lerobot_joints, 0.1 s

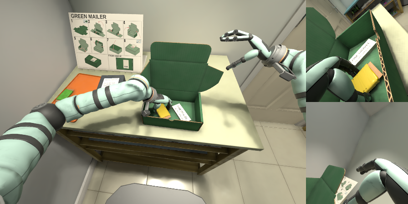R joints 45 48 -7 87 145 -64 -22, 572 -184 1088, 10 86 -49, 46 40 79, 81, tips 12 -11 103, 18 86 105, 3 89 105. L joints 60 39 -55 103 78 -71 29, 489 16 839, 0 0 -100, -50 86 0, 48, tips 13 -9 104, 17 -70 106, 3 -70 106. Torso joints 214. Base. Head 7 43. Camera 159 9 1328, 60 9 -79, 12 -99 -2
{"right_j1.pos": 45.0, "right_j2.pos": 47.7, "right_j3.pos": -6.7, "right_j4.pos": 86.9, "right_j5.pos": 145.5, "right_j6.pos": -63.7, "right_j7.pos": -22.5, "right_grip.pos": 100, "right_thumb_x.pos": 12.5, "right_thumb_y.pos": -10.7, "right_thumb_z.pos": 103.1, "right_index_x.pos": 17.5, "right_index_y.pos": 86.1, "right_index_z.pos": 105.2, "right_middle_x.pos": 3.1, "right_middle_y.pos": 89.5, "right_middle_z.pos": 105.2, "left_j1.pos": 60.1, "left_j2.pos": 39.0, "left_j3.pos": -54.9, "left_j4.pos": 103.1, "left_j5.pos": 77.7, "left_j6.pos": -70.5, "left_j7.pos": 28.6, "left_grip.pos": 60, "left_thumb_x.pos": 12.7, "left_thumb_y.pos": -9.0, "left_thumb_z.pos": 104.4, "left_index_x.pos": 17.4, "left_index_y.pos": -70.0, "left_index_z.pos": 105.5, "left_middle_x.pos": 3.4, "left_middle_y.pos": -70.0, "left_middle_z.pos": 105.7, "t1.pos": 213.5, "forward.pos": 0.0, "left.pos": 0.0, "turn_left.pos": 0.0, "pan.pos": 6.9, "tilt.pos": 43.0}

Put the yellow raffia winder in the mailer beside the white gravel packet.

{"right_j1.pos": 45.0, "right_j2.pos": 47.7, "right_j3.pos": -6.7, "right_j4.pos": 86.9, "right_j5.pos": 145.5, "right_j6.pos": -63.7, "right_j7.pos": -22.5, "right_grip.pos": 100, "right_thumb_x.pos": 12.5, "right_thumb_y.pos": -10.8, "right_thumb_z.pos": 103.4, "right_index_x.pos": 17.7, "right_index_y.pos": 88.9, "right_index_z.pos": 104.1, "right_middle_x.pos": 3.2, "right_middle_y.pos": 88.8, "right_middle_z.pos": 105.0, "left_j1.pos": 60.1, "left_j2.pos": 39.1, "left_j3.pos": -54.9, "left_j4.pos": 103.1, "left_j5.pos": 77.7, "left_j6.pos": -70.5, "left_j7.pos": 28.6, "left_grip.pos": 68, "left_thumb_x.pos": 12.7, "left_thumb_y.pos": -4.5, "left_thumb_z.pos": 104.4, "left_index_x.pos": 17.4, "left_index_y.pos": -74.0, "left_index_z.pos": 105.5, "left_middle_x.pos": 3.4, "left_middle_y.pos": -74.0, "left_middle_z.pos": 105.7, "t1.pos": 213.5, "forward.pos": -0.1, "left.pos": -0.1, "turn_left.pos": 0.0, "pan.pos": 6.9, "tilt.pos": 43.0}
